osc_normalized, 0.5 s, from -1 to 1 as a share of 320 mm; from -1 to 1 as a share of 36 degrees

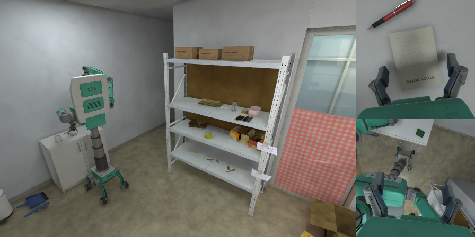R 335 -223 797, 0 0 -100, 0 -100 0, 116. L 638 43 26, 45 -1 -89, -3 -100 0, 116. Base. Camera -2136 990 1269, 55 -74 -39, -81 -59 -1

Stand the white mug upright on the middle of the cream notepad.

[0.000, 0.000, 0.000, 0.000, 0.000, 0.000, -1.00, -0.133, 0.120, 0.216, 0.051, -0.160, 0.290, 0.14, 0.000, 0.000, 0.000]
